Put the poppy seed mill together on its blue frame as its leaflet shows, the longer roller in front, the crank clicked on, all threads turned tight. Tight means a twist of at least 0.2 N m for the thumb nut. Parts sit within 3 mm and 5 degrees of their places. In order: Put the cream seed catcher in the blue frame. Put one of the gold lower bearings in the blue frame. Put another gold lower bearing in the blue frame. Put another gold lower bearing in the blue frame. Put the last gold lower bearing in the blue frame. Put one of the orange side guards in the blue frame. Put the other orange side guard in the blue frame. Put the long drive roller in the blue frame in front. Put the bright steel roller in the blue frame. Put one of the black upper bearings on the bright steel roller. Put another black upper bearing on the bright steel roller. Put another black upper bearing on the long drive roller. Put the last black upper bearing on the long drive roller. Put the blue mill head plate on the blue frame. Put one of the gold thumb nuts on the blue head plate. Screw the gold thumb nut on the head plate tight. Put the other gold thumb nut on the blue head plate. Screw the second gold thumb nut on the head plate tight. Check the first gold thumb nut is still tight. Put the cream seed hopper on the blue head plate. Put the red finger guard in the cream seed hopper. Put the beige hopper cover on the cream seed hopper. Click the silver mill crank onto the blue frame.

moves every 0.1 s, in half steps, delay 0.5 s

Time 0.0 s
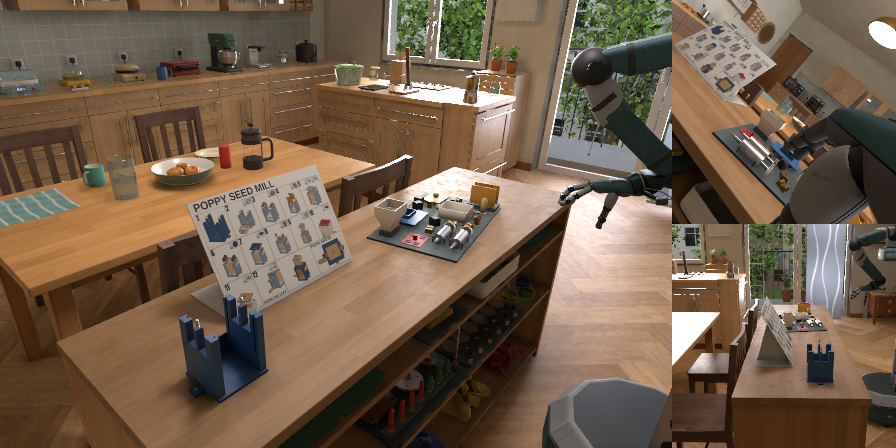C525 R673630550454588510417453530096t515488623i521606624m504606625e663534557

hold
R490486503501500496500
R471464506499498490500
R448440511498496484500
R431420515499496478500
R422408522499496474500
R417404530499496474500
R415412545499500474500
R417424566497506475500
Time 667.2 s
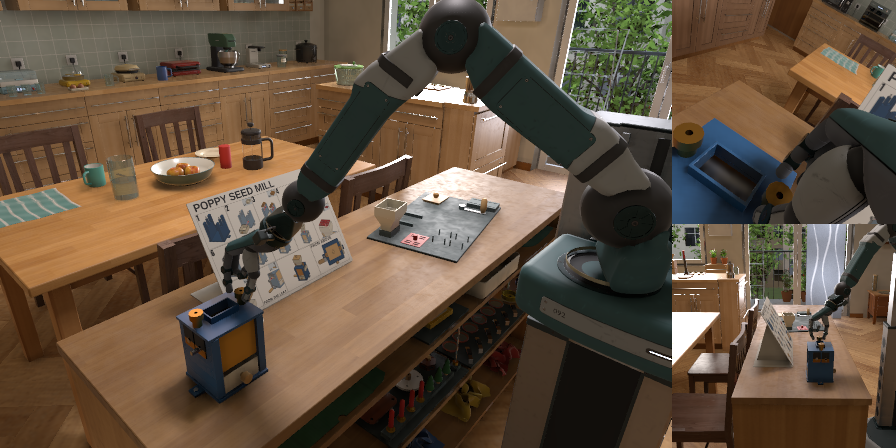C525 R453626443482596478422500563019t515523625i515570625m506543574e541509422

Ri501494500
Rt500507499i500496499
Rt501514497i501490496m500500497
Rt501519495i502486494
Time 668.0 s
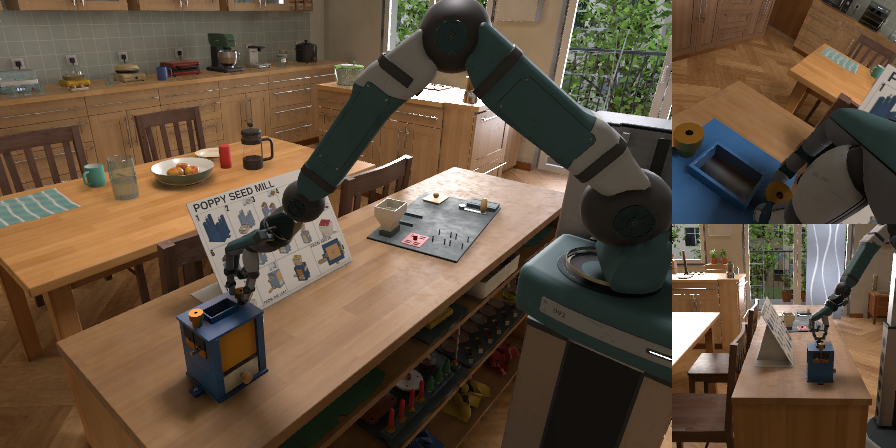C525 R453626443482596478422500563011t515525625i516559626m506543574e541509422

R503500504482526518500t503525492i503477490m500500497
R503502504481528524500t504527490i500477489m500500497
R505502505481528526500m500500497
R511504508481526526500t507527491m500500497
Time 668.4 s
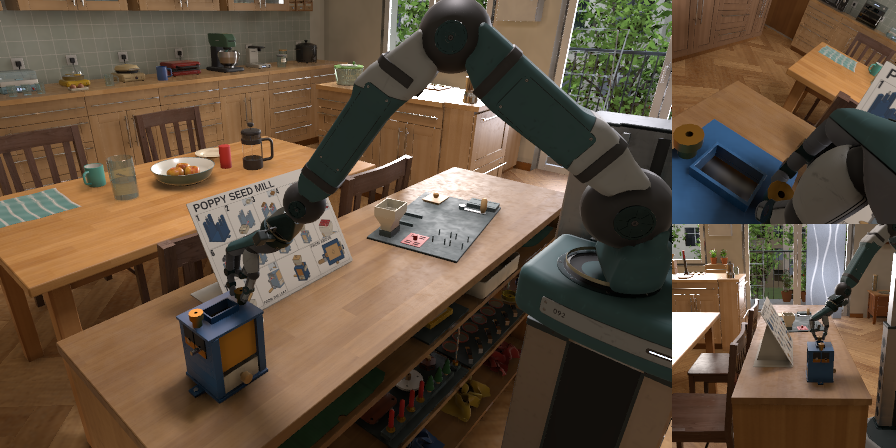C525 R454626443480595477424500565009t515528625i516558625m506544570e541509422

R515502508483522524500t499520492
R515502506486518518500
R513502506490512513500t499521492m500501499
R513500506495506507500
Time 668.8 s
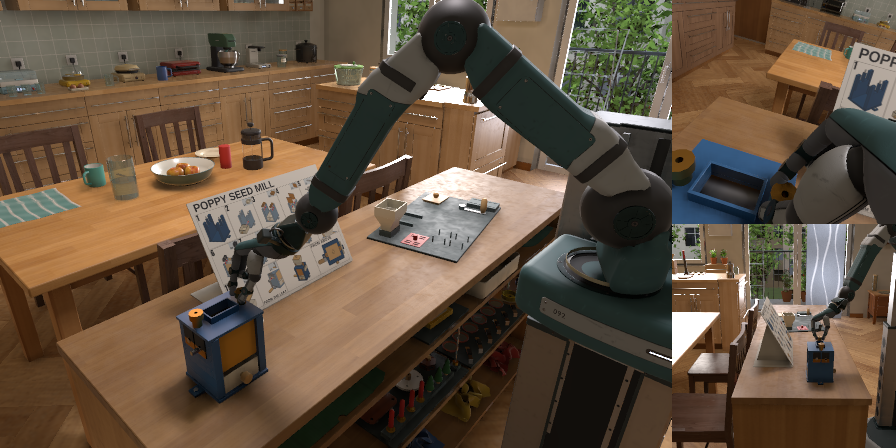C525 R453626442461587470438499578002t517533623i516555624m506544566e541509422

hold
hold
hold
R515502506495506505500
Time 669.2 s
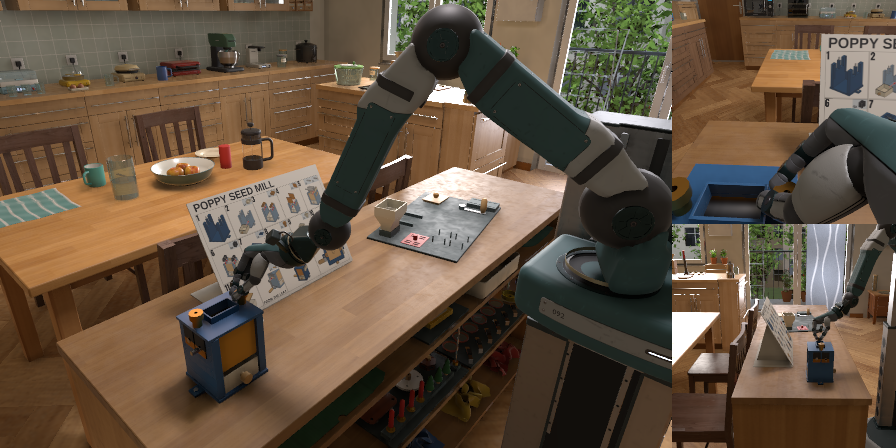C525 R453627443443576467450500587000t519534623i517553624m506544564e540511423

R517504506492510513500
R517504506489512519500
R517506506487514524500
R519508507486514526500
R519508507487512524500
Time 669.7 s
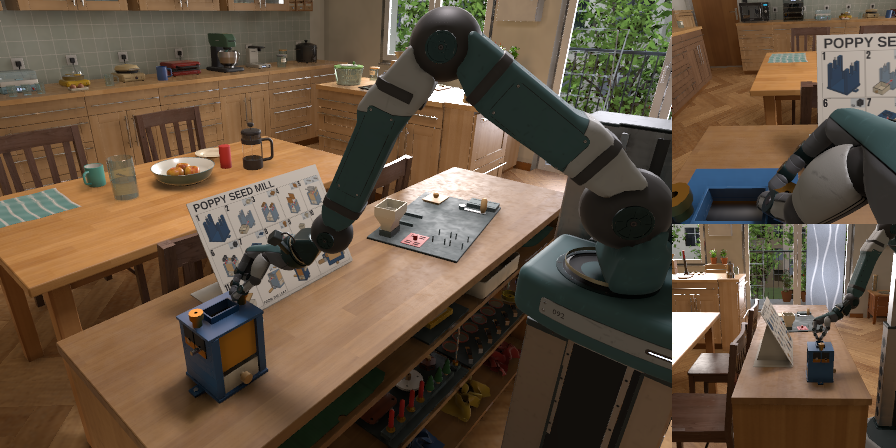C525 R452626443441574467451499587000t518534623i517551623m506545563e539512423

R520508505489508519500
R522508505492506513500
R522508505495504507500t500522491i504482491
Rt498511496
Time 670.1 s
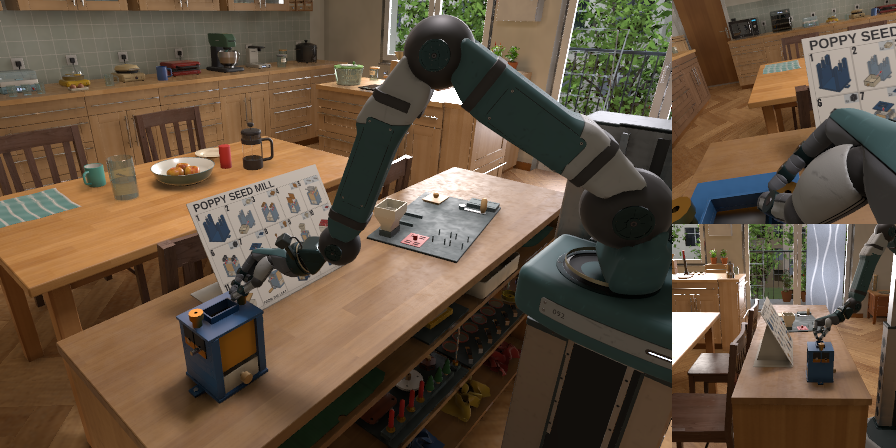C525 R452626443428562467458499591000t517534623i517551623m506545563e537516424

R516510498i504481491
Ri504480490
hold
Rt496503498i502490495m500500502
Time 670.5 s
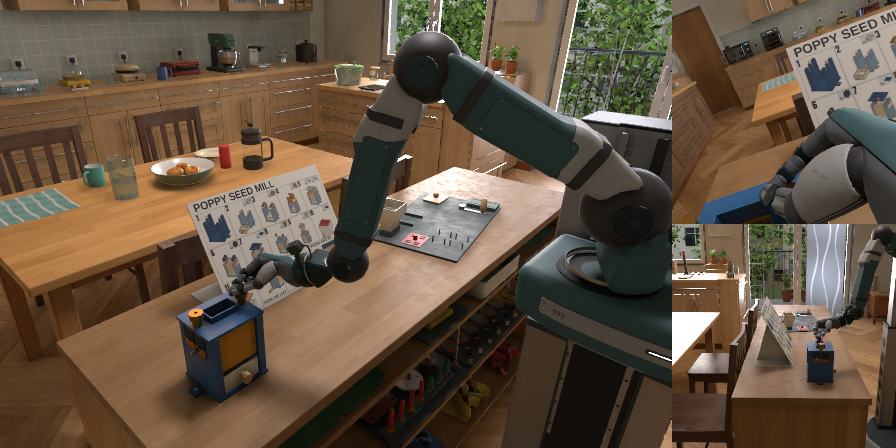C525 R452626444418547468464499593000t520546620i517549623m506545563e534520425

Rt494488502i499508500m500497504
Rt493478504i498520502m500499509
Rt493479504i497522502
Rt495484503i497524503m500501505
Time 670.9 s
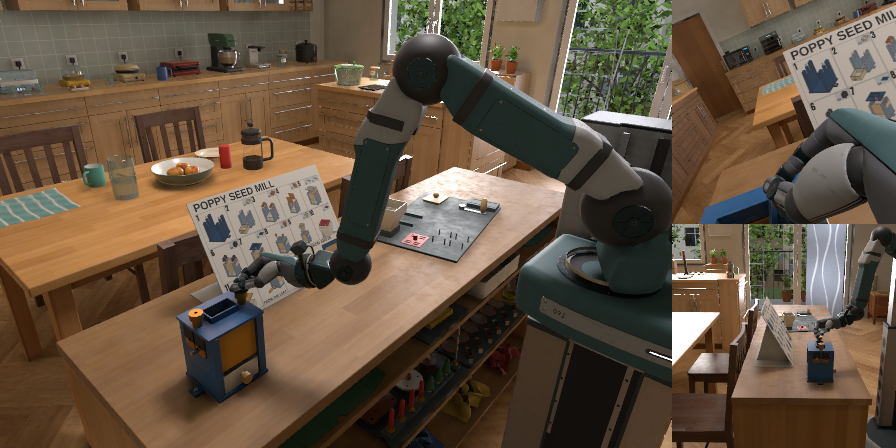C525 R453625443416545468464499593000t521546620i517550624m506545563e534521425

Rt497492501i496525503m500500502
Rt499498500i496526503m500500502
R497512506
Ri500497500
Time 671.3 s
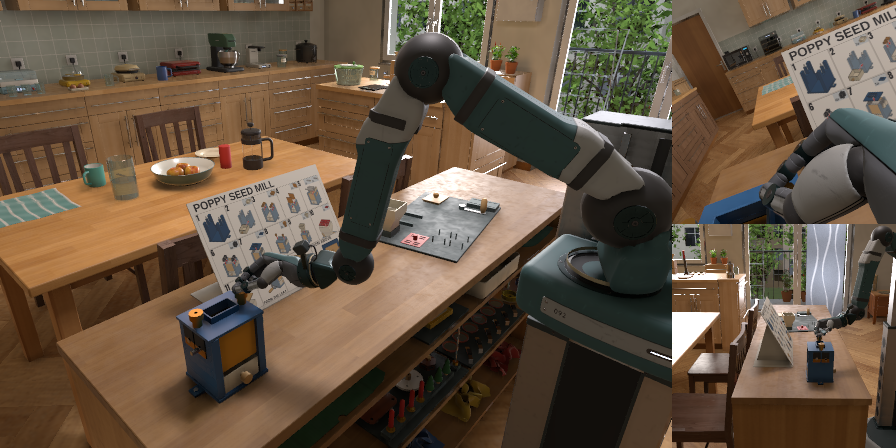C525 R454625443416545468464499593000t520537622i518553622m506543568e534521425

R502498498i501490500
hold
Ri501495500
hold
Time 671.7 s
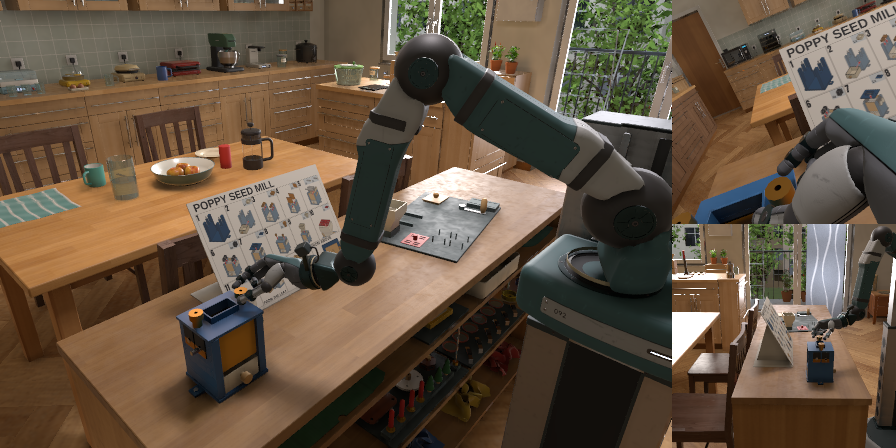C525 R455627443417546468464500593024t515522625i514578625m506543573e534521425

hold
hold
R498500500509494489500
R496496497521488479500
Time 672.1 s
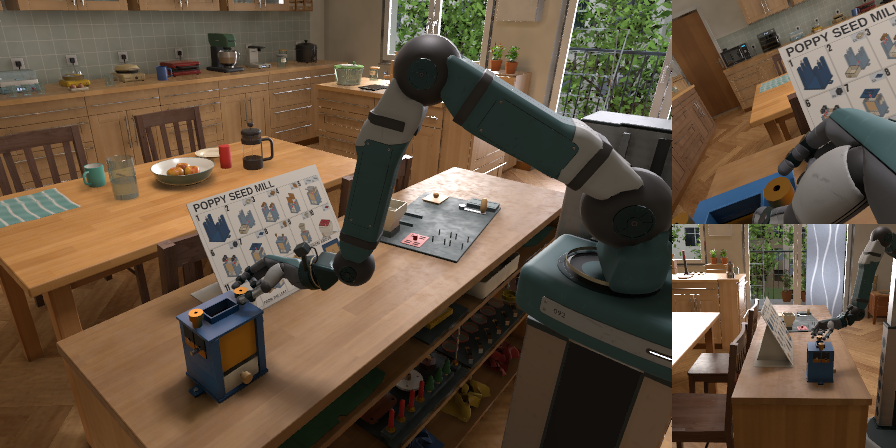C525 R455627444417546468464500593022t515522624i515574625m506544574e534521425

R494494497530482470500
R494494499535476464500
R494494497537472463500
R492494499537470463500
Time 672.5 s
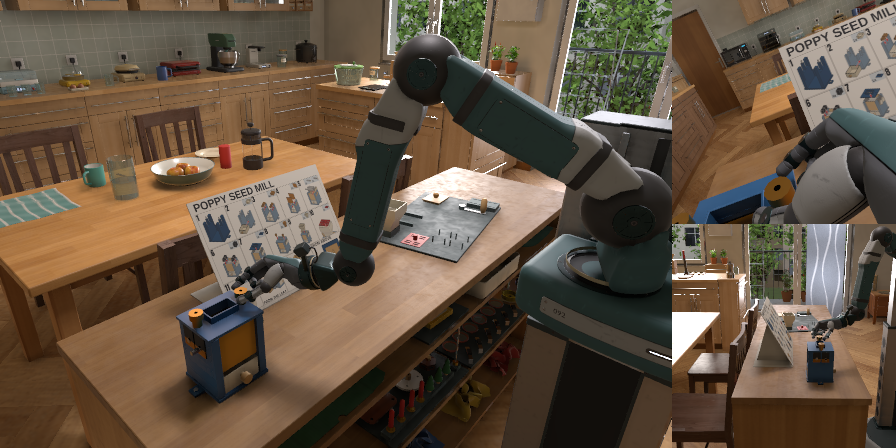C525 R455627443417546468464500593021t515522624i515572625m506544574e534521425

R492494499535466462500
R494494499535464462500
R494496497533462464500
R492498497531462464500
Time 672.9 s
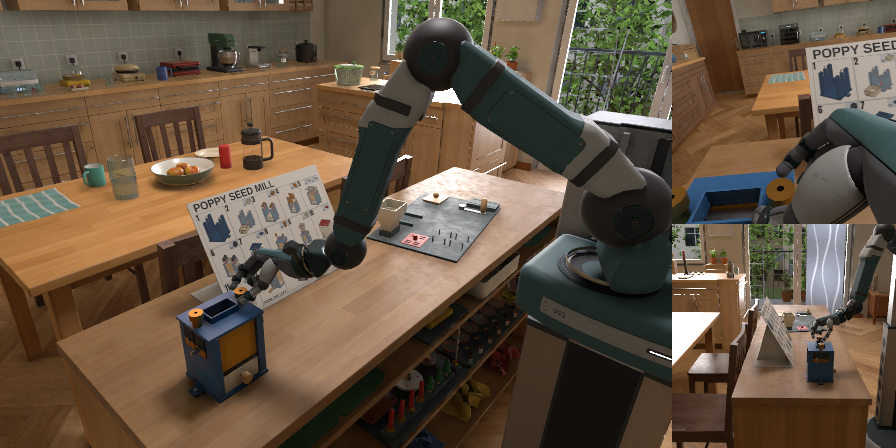C525 R454627443433569471451490587020t516522624i515572625m506544574e537515424

R492498497529460465500
R495496495524460469500
R495498495519468476500
R496498497512476483500
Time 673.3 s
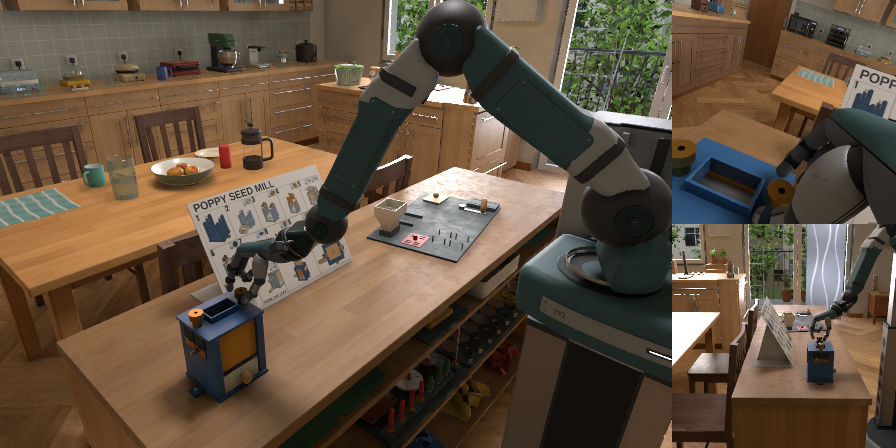C525 R454627443463591480428485568020t515522624i515572625m506544574e541510422

R498500500507488491500
hold
R500500500500500500500
hold
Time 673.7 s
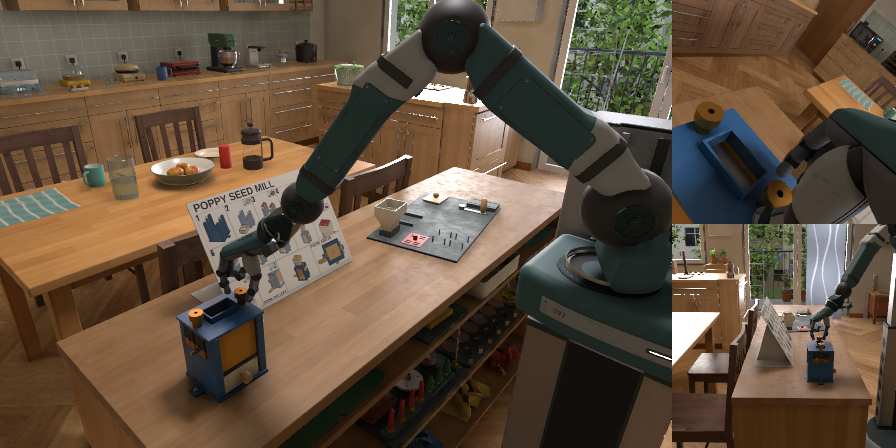C525 R454627443492599494409495540021t515522624i515572625m506544574e541509421

hold
R498500498
hold
hold
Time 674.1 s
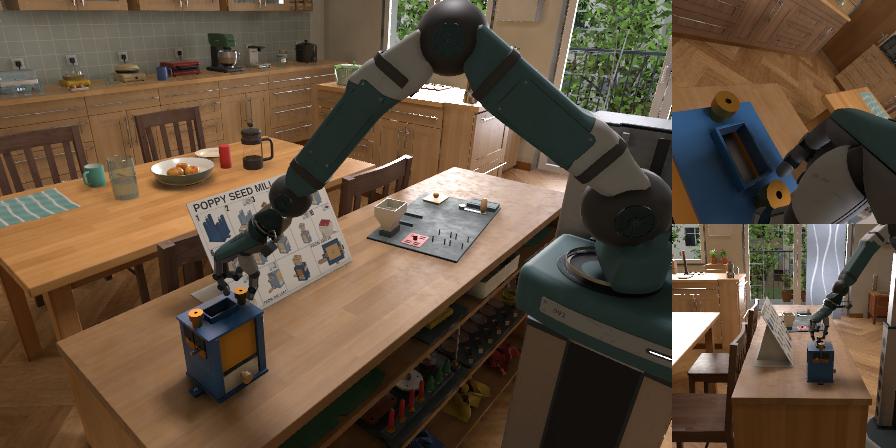C525 R453627443500600500405500530021t515522624i515572625m506544574e540510420

hold
Rt500499500i500495500
hold
Ri499495500
Ri500495500
Ri500494500
Ri500494500
R502500502i500494500
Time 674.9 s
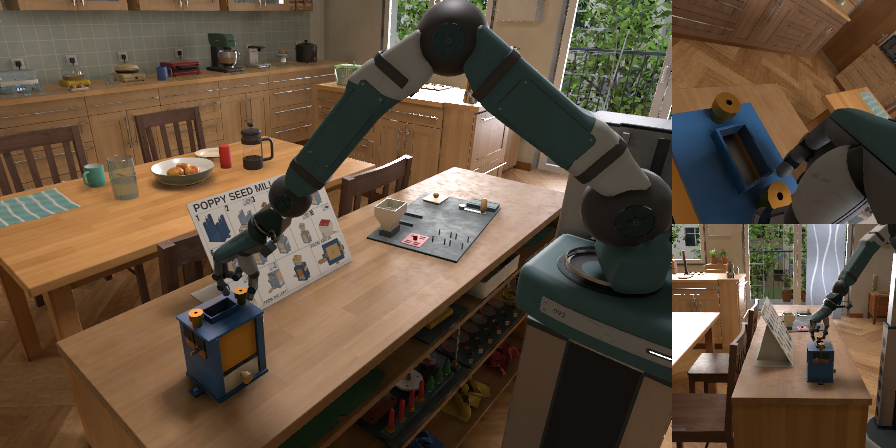C525 R453627443500600499405500530021t515521624i515571626m506544574e540510420

Ri501494500
Ri501494500
Rt501510498i502490496m500500499
Rt502523494i504479490m500500497
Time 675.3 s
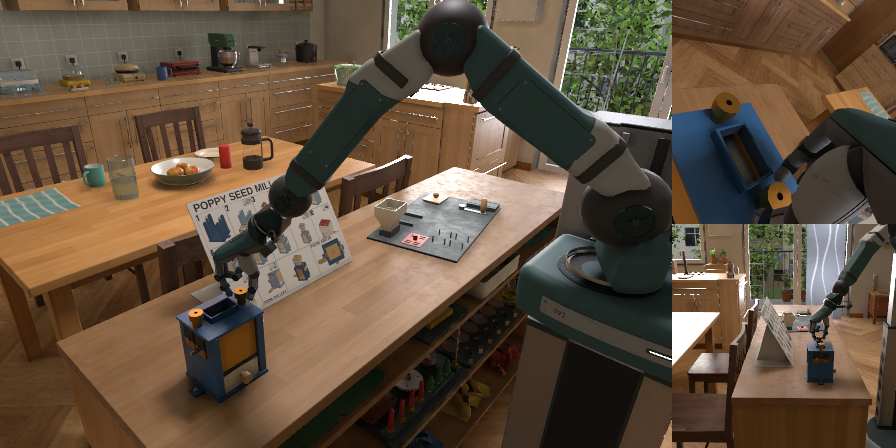C525 R453627443500600499405500530018t515521624i515564626m506544574e540510420

Rt503534488i506469482
R500498498t504538485i506465478m500500497
Rt504538485i505464478m500500497
R500494498t505535487i506467481m500500497
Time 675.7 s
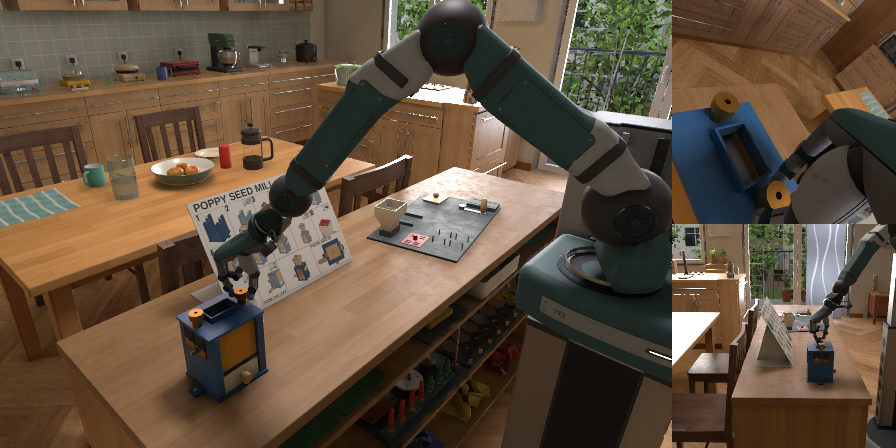C525 R453626443500600500405500530015t515521624i516558626m506544574e540510420

R500488498t505528491i505473487m500500497
R500486500t504521494i503480491m500500497
R500486500t505523493i505477489m500500497
Rt505528491i502473486m500500497
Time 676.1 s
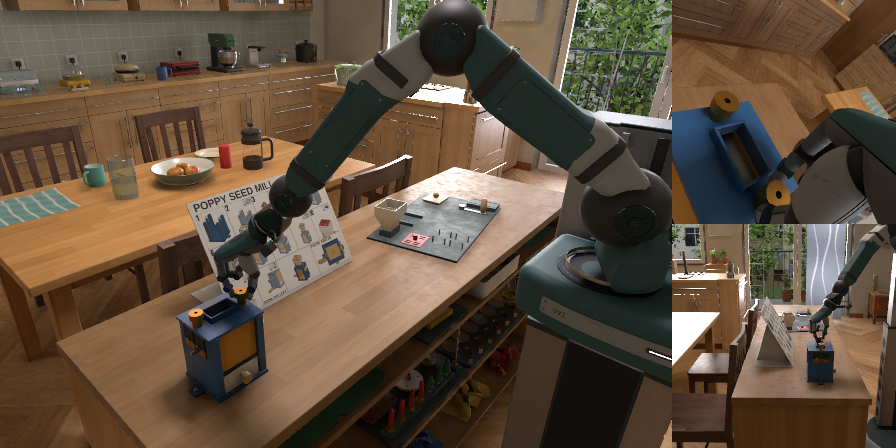C525 R453627443500600500405500530011t514524624i517556625m507544571e540510420

Rt506531489i501471484m500500497
R501492504t508535486i506468482m500501498
R501488504t509539484i507465479m500501498
R501484504
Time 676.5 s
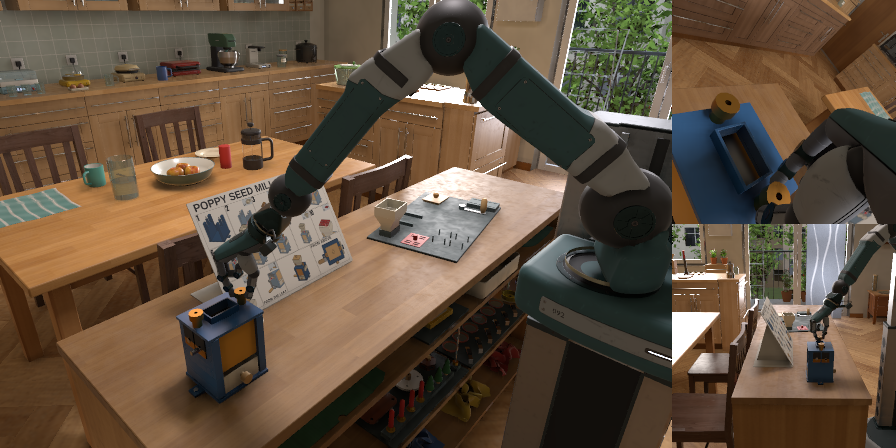C525 R453626443500600499405501530011t514524624i519557626m507544567e540510420

R501482504
Ri507466480
hold
hold
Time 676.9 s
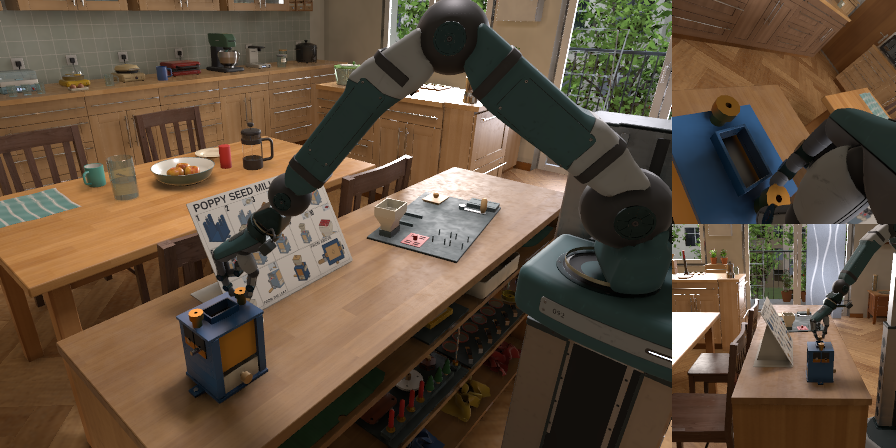C525 R453626443500600500404500530011t512524624i516556625m507544564e540509420

R502480502
R502476502
Rt506539484i507465479
R504488501
R502504500t505530486i505476485
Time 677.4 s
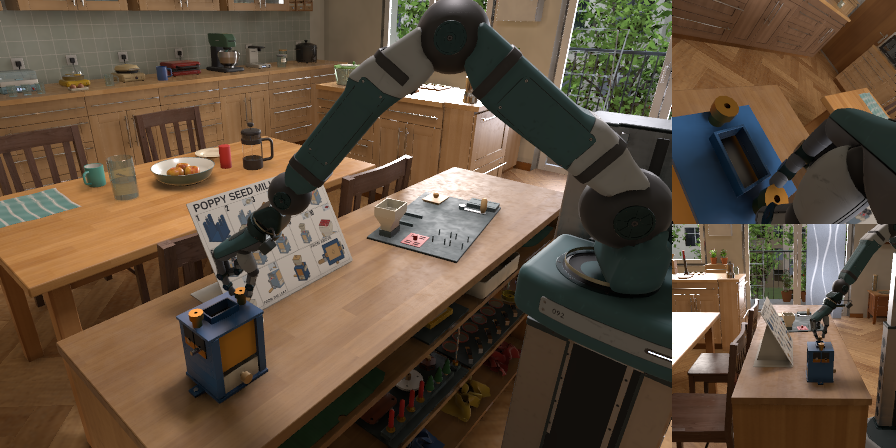C525 R453625443500600500404500530012t513524624i517556625m507545562e541509420

Rt502500503i498510506m500499512
Rt502501503i498509506
Rt502504501
Rt501507500
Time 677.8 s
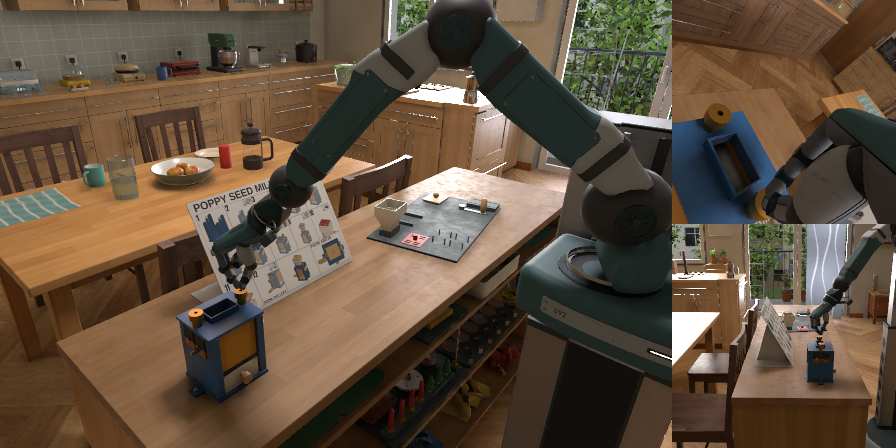C525 R453622443499600500405499530000t514536622i519542620m507545562e542508420

hold
Rt500505500
Rt501504499i501496499m500500499
R504498503494510503500t501500499i500499500
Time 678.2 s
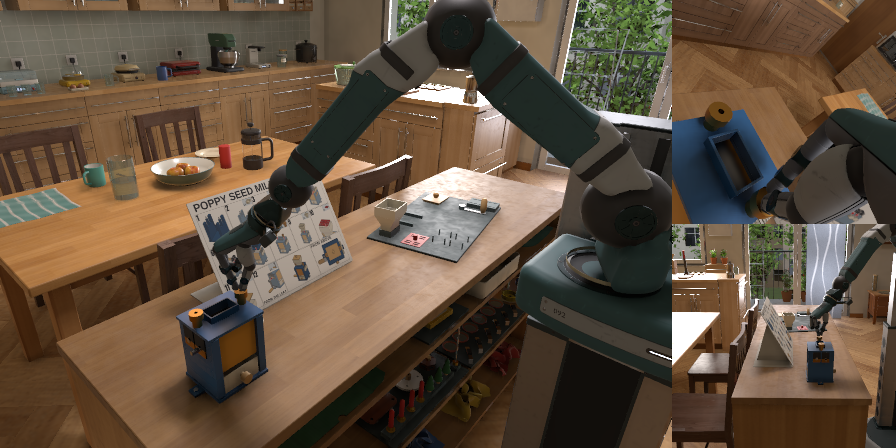C525 R453622443500600500405500530000t514536624i517551625m507543573e542508420

R508494503487522506500t501492499i499510501
R510492503485524508500t500485499i498518500m500500501
R508492503485524506500t500486500i498522501
R504496503490516503500i499514499
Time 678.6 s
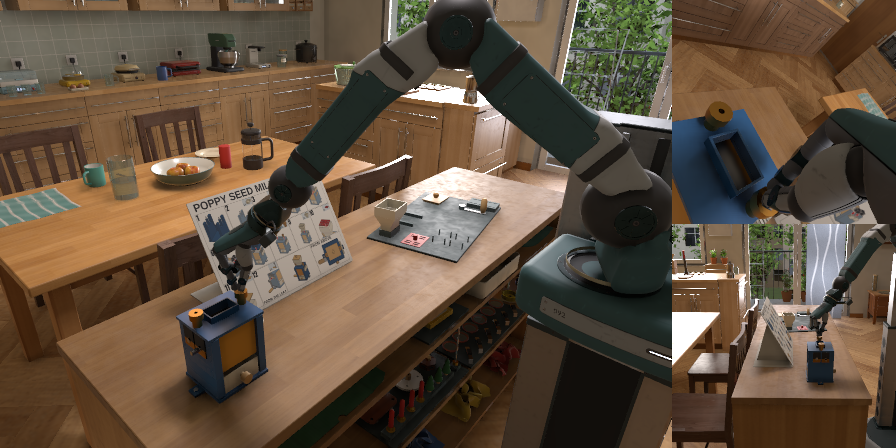C525 R453622443500600500405500530000t515539625i517551626m507544574e542508420

Rt500496500i500505499
Ri500500499
hold
hold
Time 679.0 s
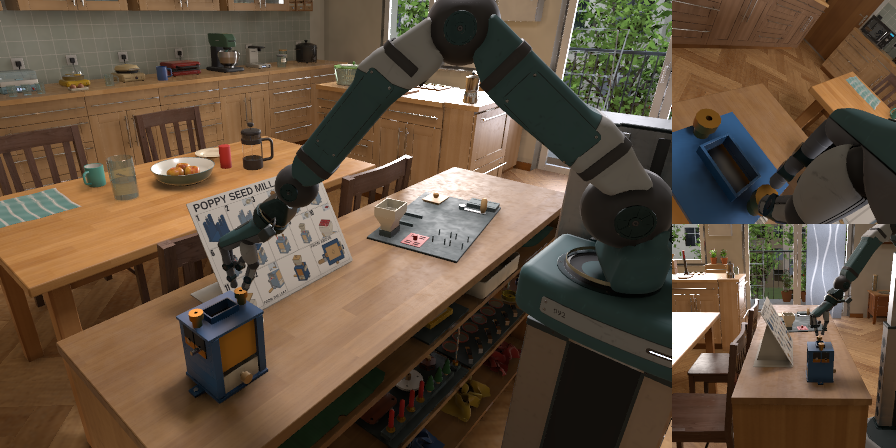C525 R455621443495599491410499544008t515529624i516562627m507544574e543506420

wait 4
R500510500
R500522500500500502500
R498526500
R500522500
R500512500
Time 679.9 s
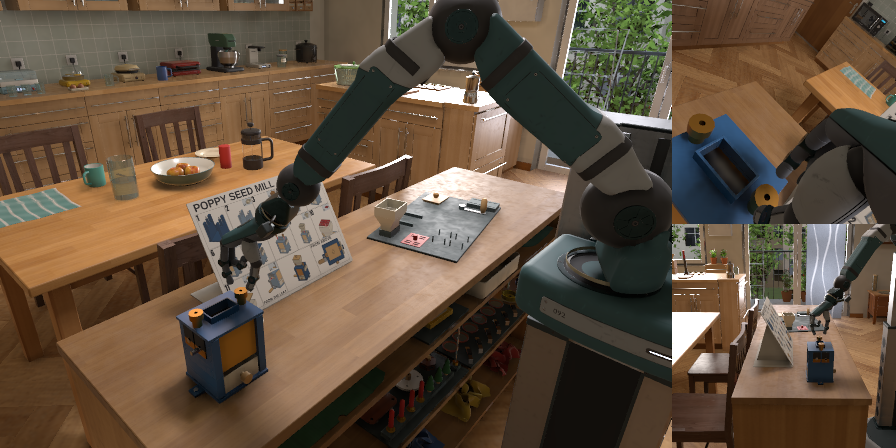C525 R455621443494599488412500548019t515523624i515571626m507544575e544506420

R500504500
hold
hold
Rt500504500i500494500
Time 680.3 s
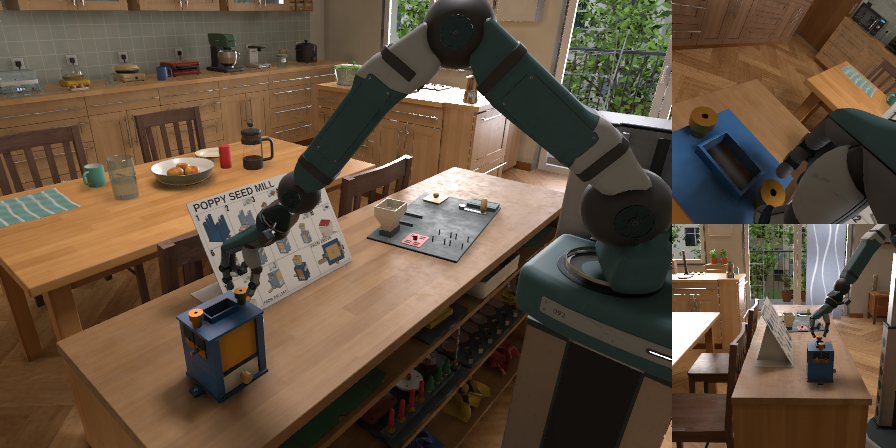C525 R455625443493599488412500548019t515523624i515571626m507544575e542508421

hold
Rt500504500i500494500
Rt500501500i500494500
Rt500499500i500498500
Rt501511497i502488496m500500498
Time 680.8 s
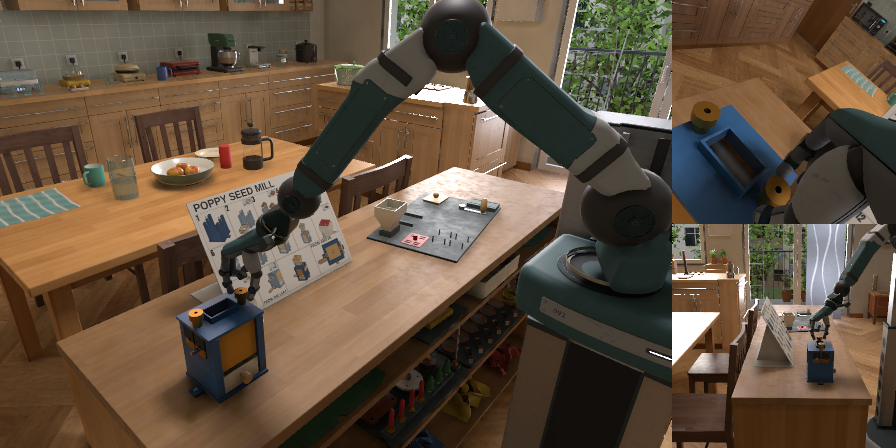C525 R455626443493599488412500548019t515523624i515570626m507544575e541509421

Rt502522493i504479491m500500497
Rt503529489i505472487m500500497
R502498500t503529490m500500497
R502498500496506503500m500500497
R504498503491514507500t501524492i503476490m500500497
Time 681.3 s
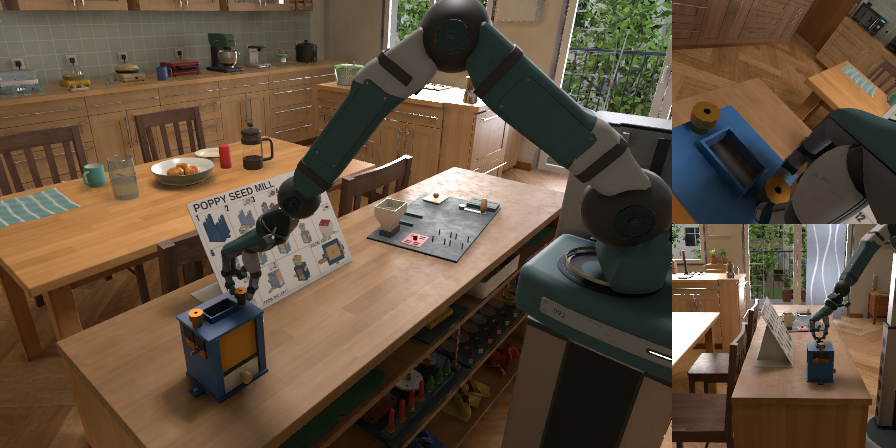C525 R454626443493599488412499548013t515526624i515564626m507544574e541509421

R504498503485522510500t502527490i504473488m500500497
R505500505480528512500t502530488i504470486m500500497
R505500505480530514500m500500497
R509500505482528516500m500500497
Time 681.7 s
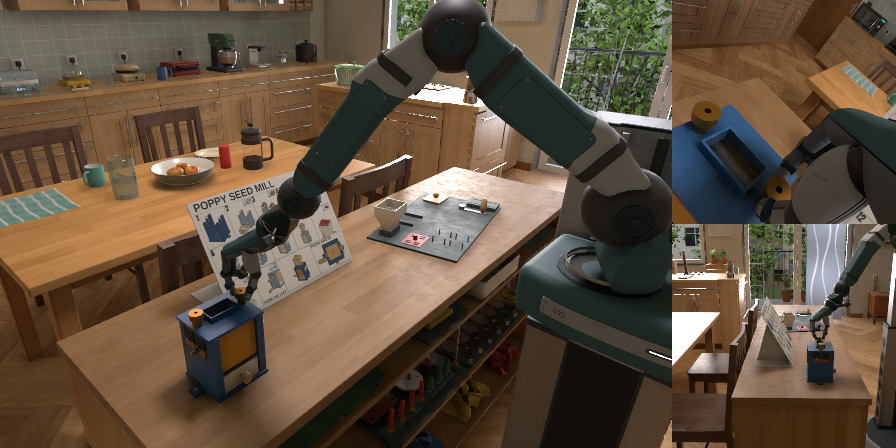C525 R454626443492599487412499548009t516529624i517562625m507544570e541509421

R509500507486522514500t505529488m500500497
R507500507491514509500
R507500507495508505500
R507500507498504502500
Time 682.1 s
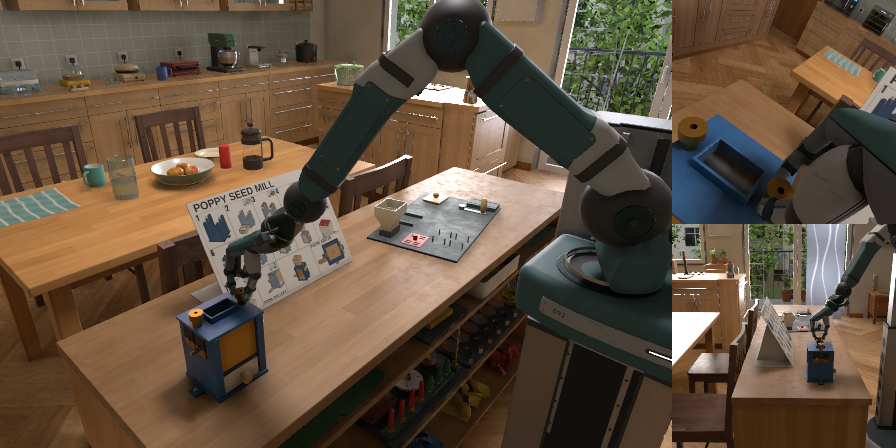C525 R454626443482596478422500563008t515530624i516561625m507544567e541509421

hold
R507498507
Rt505522492i504477490m500501499
Rt502508498i501492498m500501500
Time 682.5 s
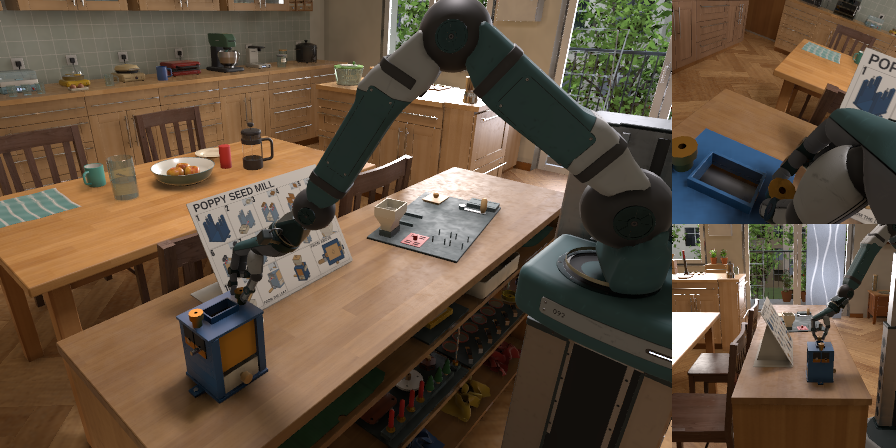C525 R454626443470592473431499573007t513531623i516561625m507544563e542509422

Rt500499500i500501500m500499500
Rt499497500i499503500m500499501
Rt499495500i499504500
Rt500494500i499506499m500499505
Rt501495501m500500506
Ri500503500m499500506
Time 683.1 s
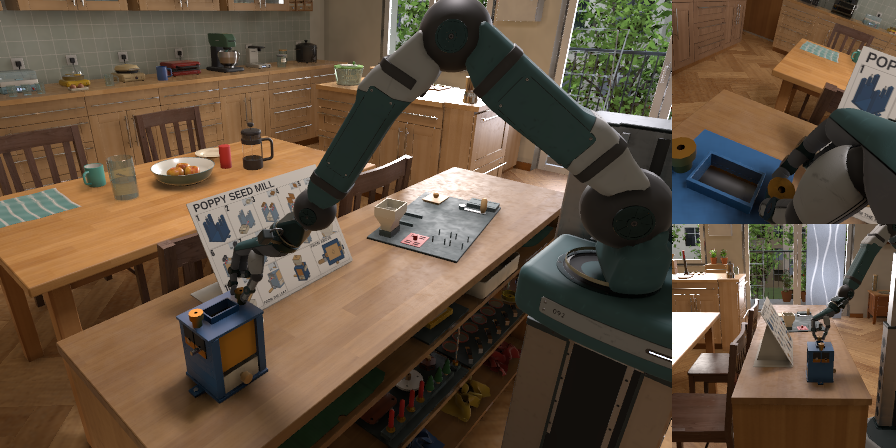C525 R454626443470591473432499573008t514530623i517562625m507545563e542509422

R500500500t501499500m499500506
hold
Rt501501500
Rm500501502
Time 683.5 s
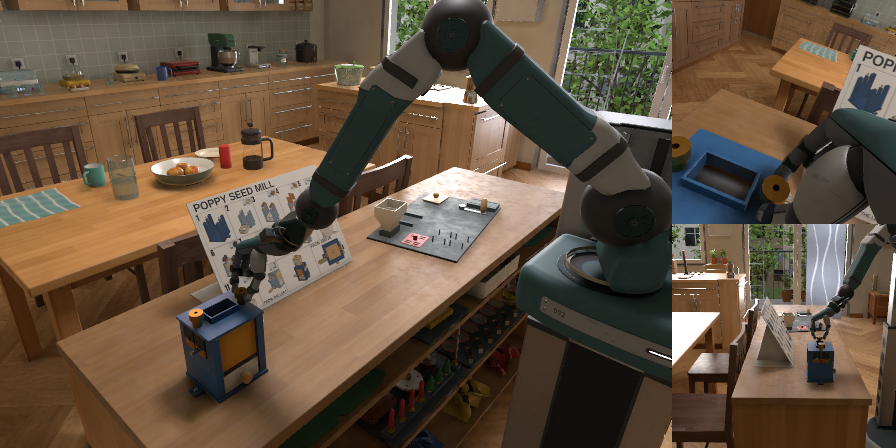C525 R455626444470591473432499574016t513525624i515568625m507544565e542509422

hold
R500500500502498498500
R498500500511488495500
R496498497519476490500
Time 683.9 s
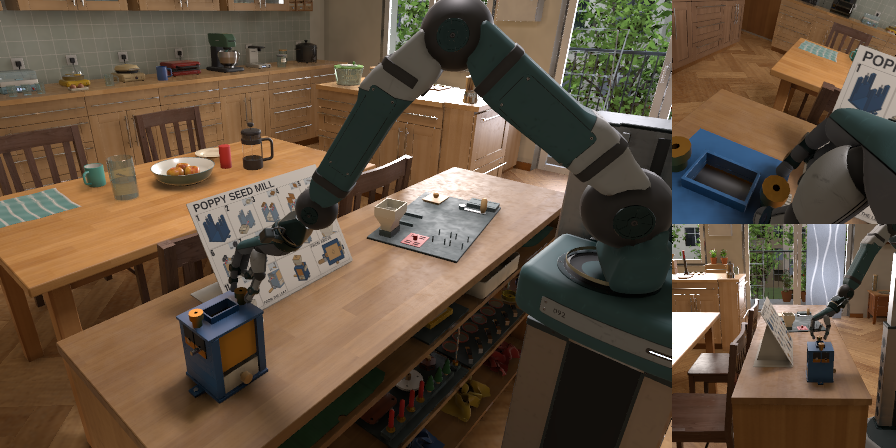C525 R455626444470591473432499574020t514522624i516571625m506543573e542509422

R497498496528464486500
R497498494537454483500
R497498494539450483500
R497500494537450483500
R495500493537450483500
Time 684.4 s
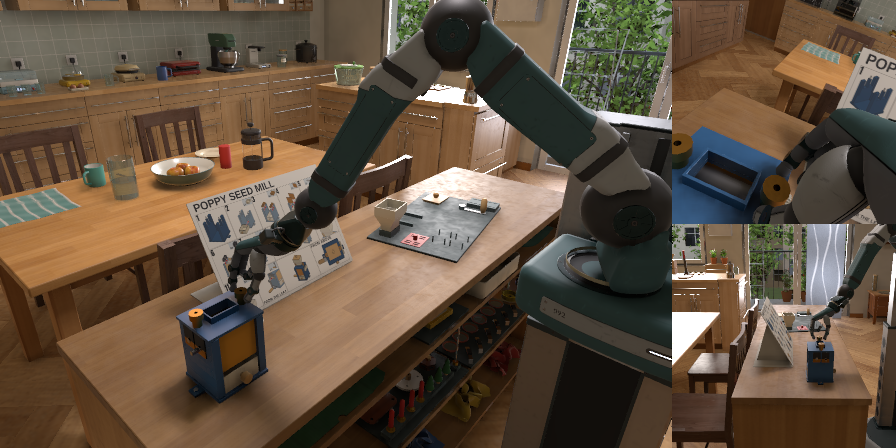C525 R455626444472593475429498571019t515523624i516571625m506544574e542509422

R497500492534452484500
R499498494528462488500
R499498496519472492500
R500500498511484495500
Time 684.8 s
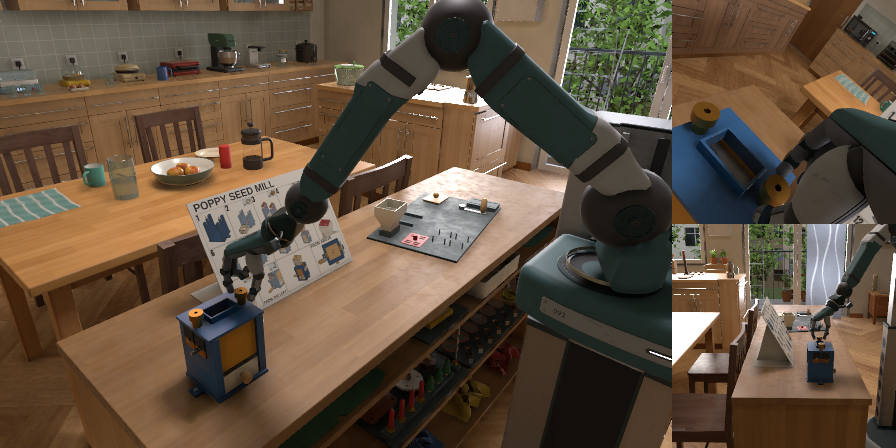C525 R455626443489599493410493543019t515523624i516571625m506544574e542508421

hold
hold
R498500498
hold
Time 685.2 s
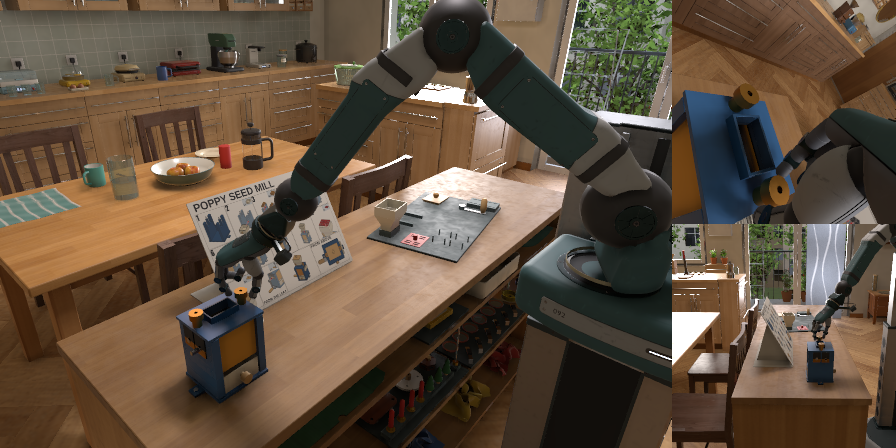C525 R455626443499599516400498508019t515523624i516571625m506544574e541509419

hold
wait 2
R500500498i499499500
hold
hold
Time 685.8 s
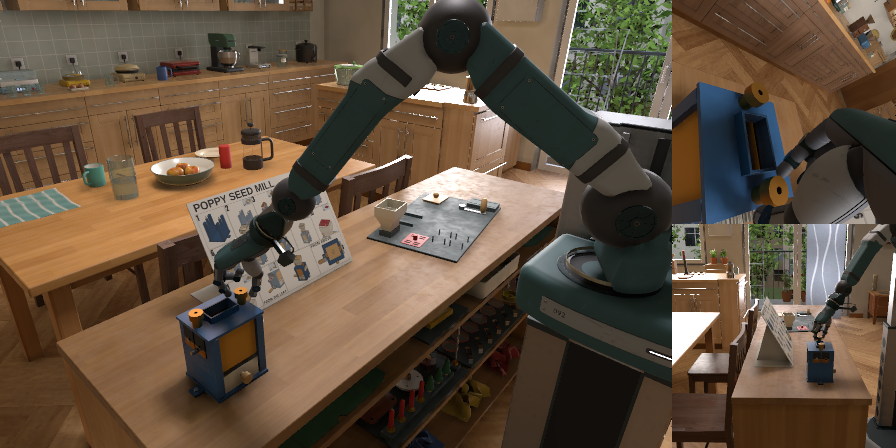C525 R455626443500598521400500501020t515523624i515571625m506544574e541509419

R500500498
Ri500499500
hold
Rt500505500i501494500
hold
Rt500505500i501493500
Rt500504500i501492499
Rt500499500i501492499
Rt500501500i500498500
Rt501515495i502485495m500500498
Rt503530489i505472488m500500497
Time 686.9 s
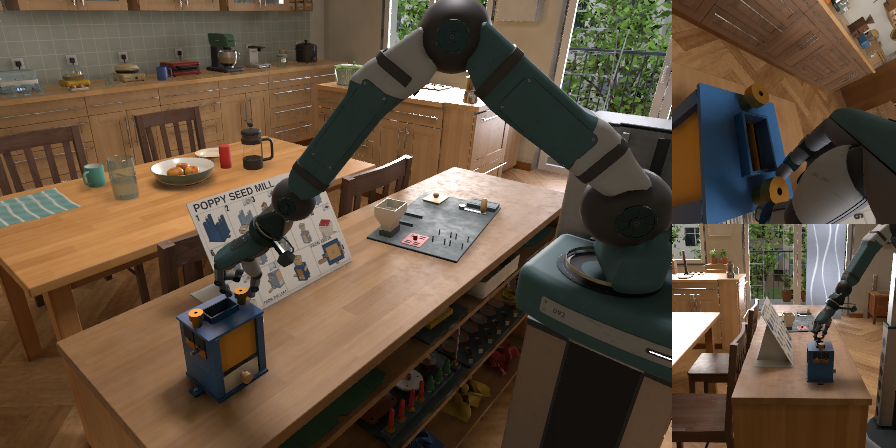C525 R454626443500598521400500501015t515527624i515569626m506544574e541509419

R500498500498502500500t505539482i507463480m500500497
R500498500494508501500t504537483m500500497
R500498500490514501500m500500497
R500498502484522502500t504537482m500500497
R499498504480528501500t505537482m500500497
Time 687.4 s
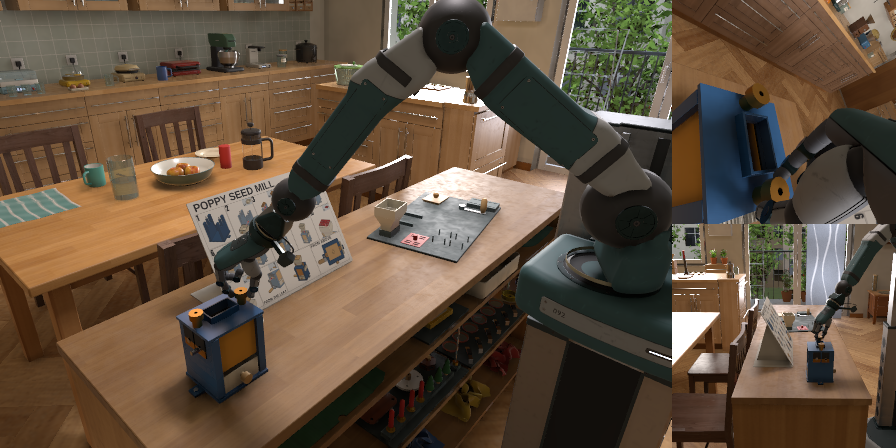C525 R455626443500598521400500501010t515528624i515563626m506544574e541509419

R499498504479528503500
R499498504481526504500m500500497
R501498504485522504500
R501498504490516503500t510537482m500500497
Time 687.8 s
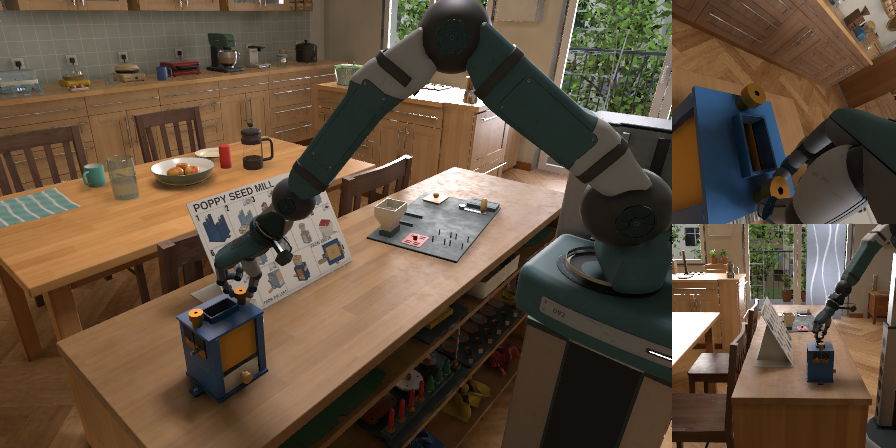C525 R455626443501599516400500507008t515530624i516562625m506544570e541509419

hold
R500498502498502502500t512537482m500501498
hold
R500498502500500500500
